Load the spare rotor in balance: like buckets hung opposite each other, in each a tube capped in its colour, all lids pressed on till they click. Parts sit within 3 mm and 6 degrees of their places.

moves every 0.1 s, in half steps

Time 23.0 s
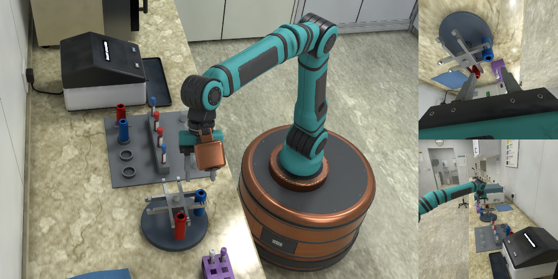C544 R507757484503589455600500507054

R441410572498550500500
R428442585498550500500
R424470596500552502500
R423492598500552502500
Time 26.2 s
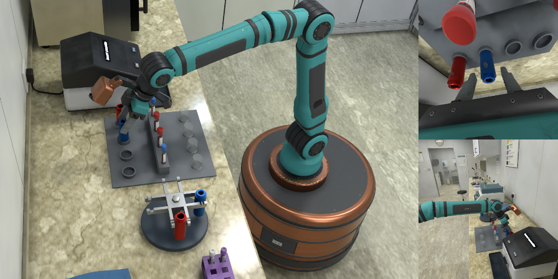C544 R447785558455589490522500402054

hold
hold
R502498501500500500460
R502498501500500500460
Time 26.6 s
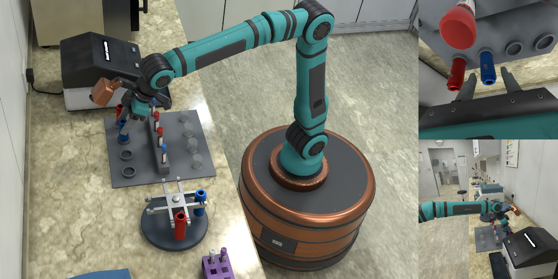C544 R447786558455589490522500402046

R502498501500500500460
R501498503500500500490
R502494501500500500490
R502472501500496500490
R504446495500490500500
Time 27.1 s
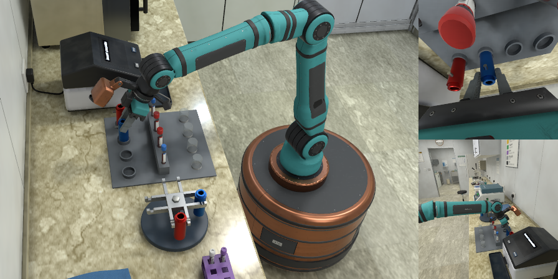C544 R447786558455589490522500403031

R510418474498478499500
R519404449498466499500
R525408424498456499500
R532422409499452502500
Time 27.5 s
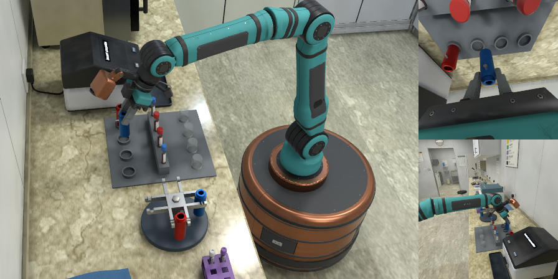C544 R449774553457589484535500406031

R534438401499450502500
R534448399499452502500
R535452400498452499500
R534456404498452499500
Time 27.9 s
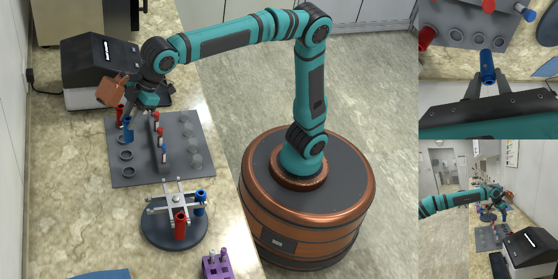C544 R454763535463589472562501421031

R534456407499450499500
R534458408499450499500
R534456410497450500500
R536458409498450501500
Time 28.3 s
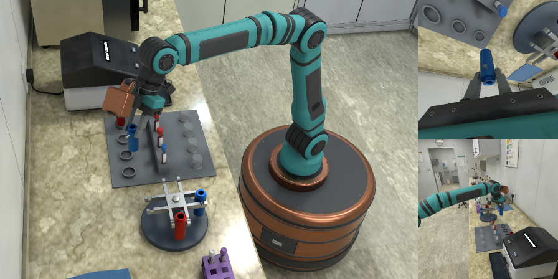C544 R460756519473589463581500442031

R534456409498452501500
R534456408500452500500
R534458407499452498500
R535460407499450498500
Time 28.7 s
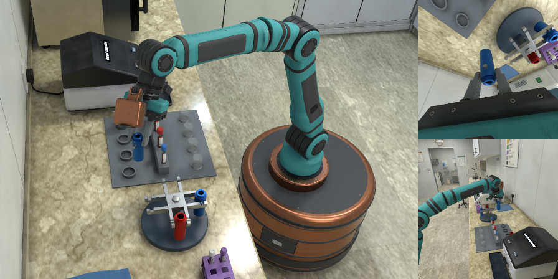C544 R465750506482589457593501463031

R538464405498450499500
R539472400498450498500
R540490396498452500500
R539512398500452500500
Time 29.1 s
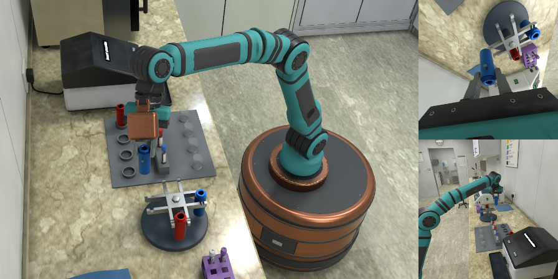C544 R470745490495589454600500491031

R534544417500456500500
R525566442500460498500
R515568470498470498500
R508552489498482498500
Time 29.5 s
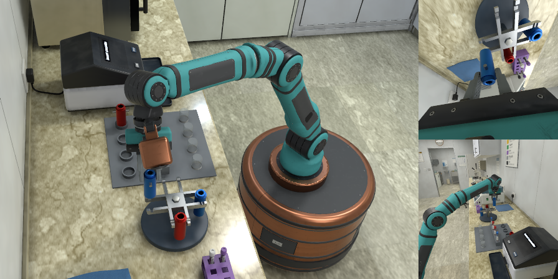C544 R476754475508589455598500518031

R504530499
hold
hold
R501498502
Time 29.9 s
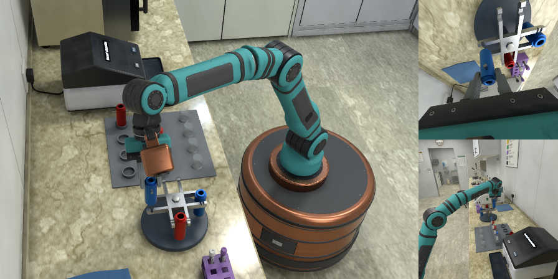C544 R476758475510589455598500521031

hold
hold
R501502502499500502500
R501508502
R501518502
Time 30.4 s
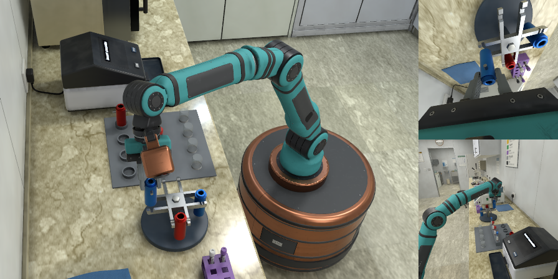C544 R476760475509589455598500521031

R501526502
R501542502
R501556502
R501566502
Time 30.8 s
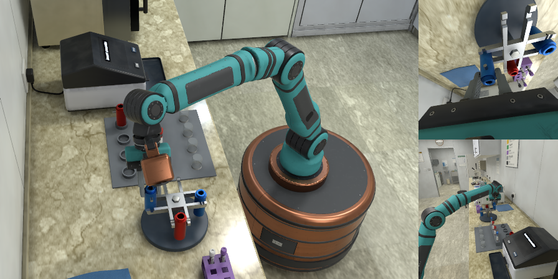C544 R476766475509589455598500521031

R501566502
R501556504
R503540505
R503520505
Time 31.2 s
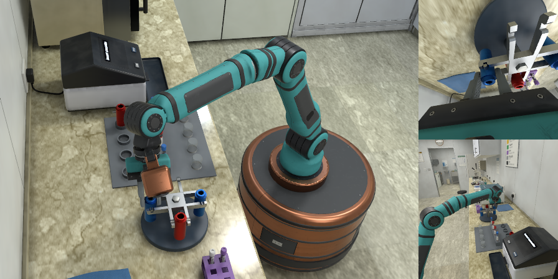C544 R476776475509589455598500521031

R503506503
R501500502
hold
hold
R501498502500500500515
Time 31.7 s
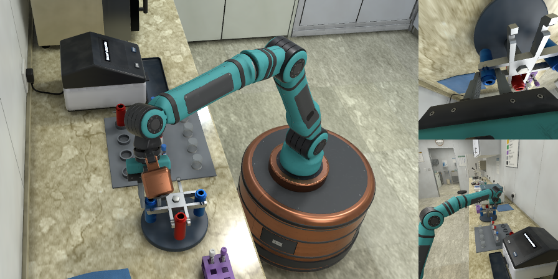C544 R476778475509589455598501521031

hold
hold
hold
R501492502
R501472502
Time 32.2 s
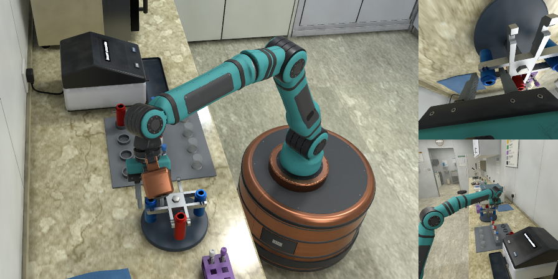C544 R476778475509589455598500521046

R501444502
R498408506500510500500
R497382512500520500508
R490370528500532500500
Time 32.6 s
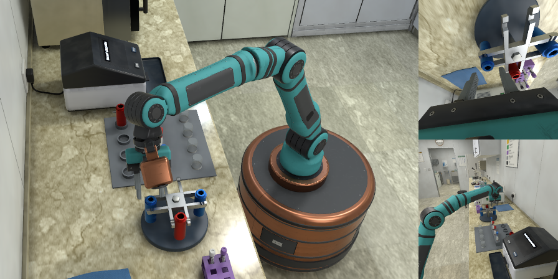C544 R476766475508589455599500517054

R484372548500540500500
R475390574500544500500
R470412597500546500500
R464440614500548500500
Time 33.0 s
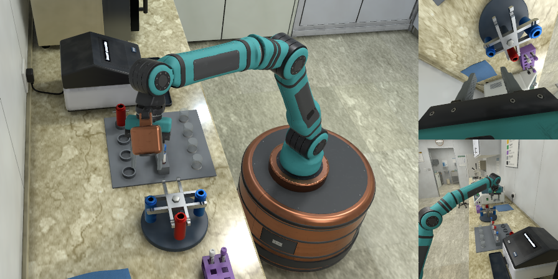C544 R473749483499589454600500497054

R461464624500548500500
R462486625500548500500
R460500624500548502500
R462512624500548502500
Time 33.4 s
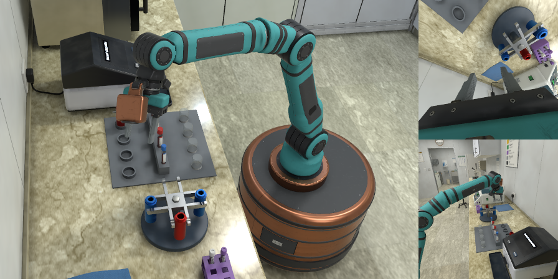C544 R465744505485589456594499466054

R463518622502548501500
R464526621503548501500
R464530618503548501500
R463534620501548502500
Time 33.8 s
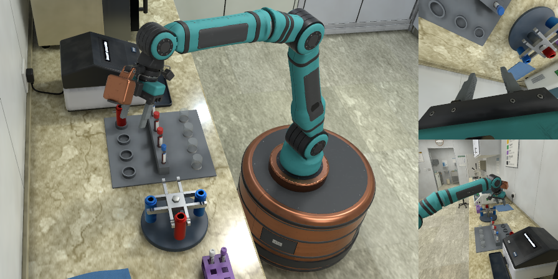C544 R460747522475589462583500445054

R464534621500548500500
R465536623500548500500
R463536626503548500500
R464538628503548500500
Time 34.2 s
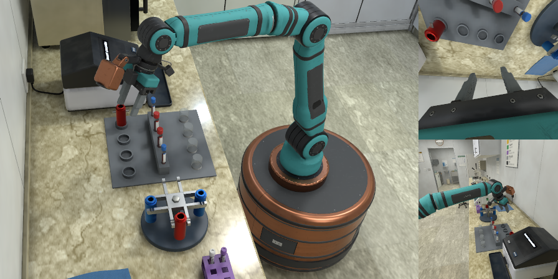C544 R453754544465589471562499422054

R463540629503548500500
R463546629502546501500
R465554624502544501500
R471568606502542501500
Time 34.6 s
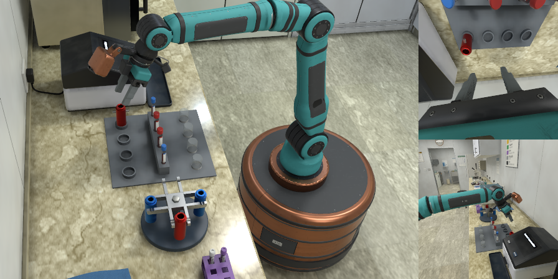C544 R446761565459589482539499408054

R480576582503536499500
R489572550503526499500
R495556524
R499532508502506501500
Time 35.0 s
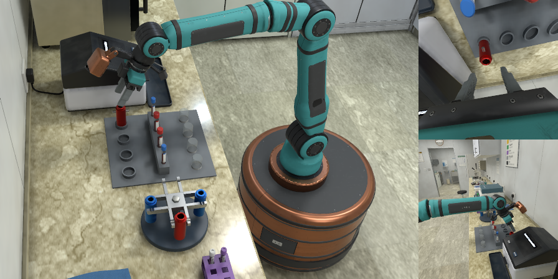C544 R443772576457590489524500403054

hold
R502502501
hold
hold
hold
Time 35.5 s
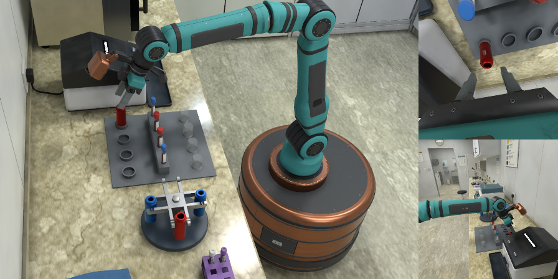C544 R443775576456589490522500403054

R502514501
R502530501
R502550501
R502556501
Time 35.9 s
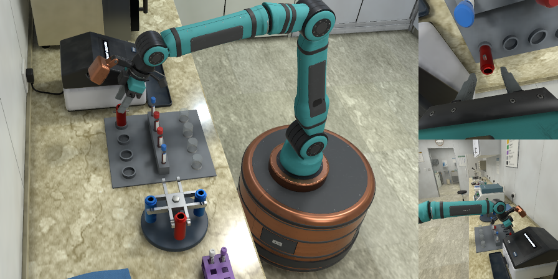C544 R443781576456589490522500403054

R502546501
R502530501
hold
R502504501
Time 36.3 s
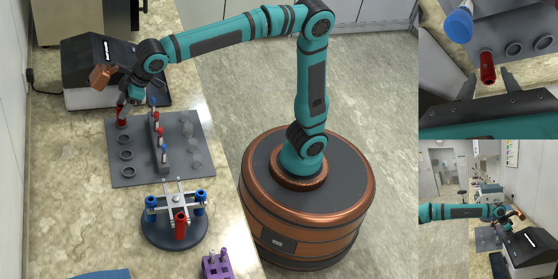C544 R443786576456589490522500403054

hold
R501498502500500500460
R501498502500500500460
R501496502500500500460
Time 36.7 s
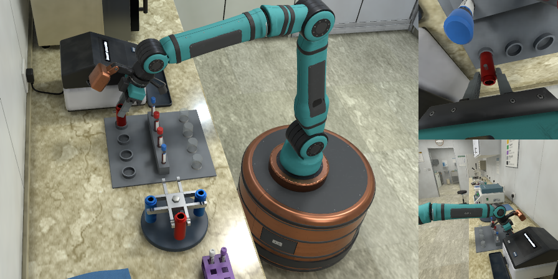C544 R443786576456589490522500403032

R502498501500500500467
R502494501
R502474499
R506448495
R518422476
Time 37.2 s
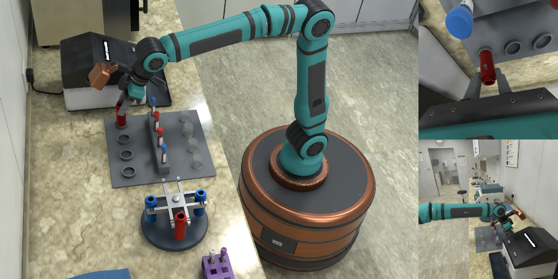C544 R443783576457590490522500403031

R532408451
R547418420
R556434400
R561452389
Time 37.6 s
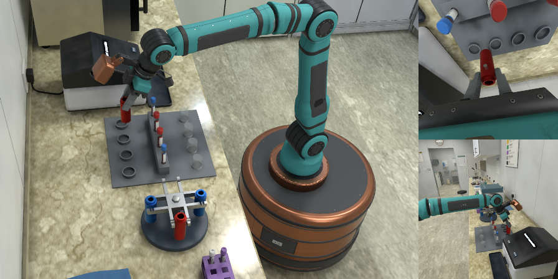C544 R449770565456590491522501403031

R564460386
R567462384
R569464385
R567464384
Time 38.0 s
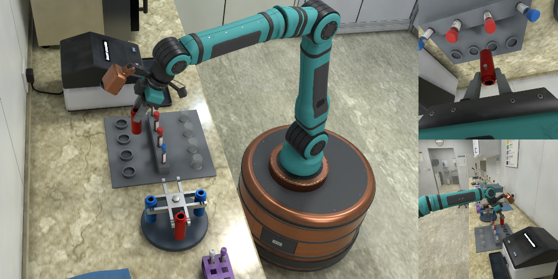C544 R459765548456589491522501402031

R567464384
R567464384
R567464384
R568464387498502499500
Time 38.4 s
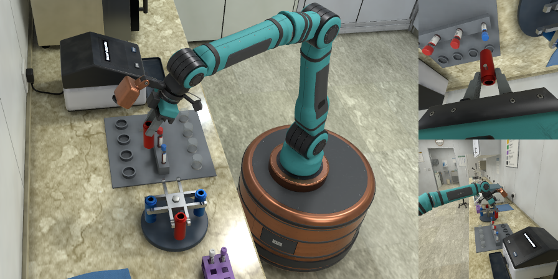C544 R471759526456589491522501403031

R566464386
R566466386
R564470390
R558490402
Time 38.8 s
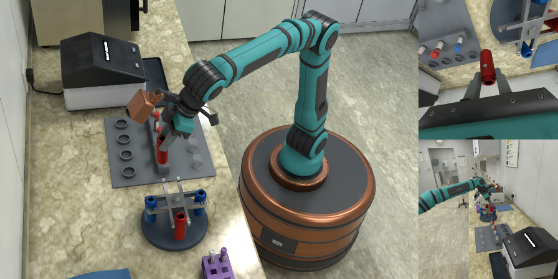C544 R480754509456589491521500402031

R548508422
R531524453
R515530477
R506522495
